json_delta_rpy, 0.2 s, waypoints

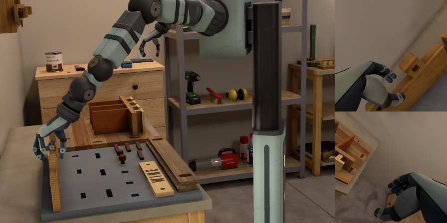R 467 -350 275, 1 0 -100, 98 18 1, 50, tips 13 8 105, 18 71 106, 3 71 105, -10 72 102. L 401 697 132, 0 0 -100, -87 -49 0, 33, tips 13 -16 104, 20 -62 105, 5 -62 105, -8 -33 55. Base. Camera -288 1819 540, 29 -93 -23, -96 -29 -5

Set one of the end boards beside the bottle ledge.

{"right": {"position": {"x": 0.3, "y": 0.0, "z": -0.1}, "rotation": {"roll": 0.1, "pitch": 0.1, "yaw": 0.0}, "thumb": {"thumb_x": 0.1, "thumb_y": -0.1, "thumb_z": 0.0}, "index": {"index_x": 0.0, "index_y": -0.1, "index_z": 0.0}, "middle": {"middle_x": -0.1, "middle_y": -0.8, "middle_z": 0.0}}, "left": {"position": {"x": -1.4, "y": -2.0, "z": -19.6}, "grip": 0.27, "thumb": {"thumb_x": 0.4, "thumb_y": -6.4, "thumb_z": -0.5}, "index": {"index_x": 0.0, "index_y": 3.9, "index_z": -0.5}, "middle": {"middle_x": 0.0, "middle_y": 2.3, "middle_z": -0.5}, "ring": {"ring_x": 0.0, "ring_y": -1.0, "ring_z": -0.5}}, "base": {"forward": -0.1, "left": 0.0, "turn_left": 0.0}}
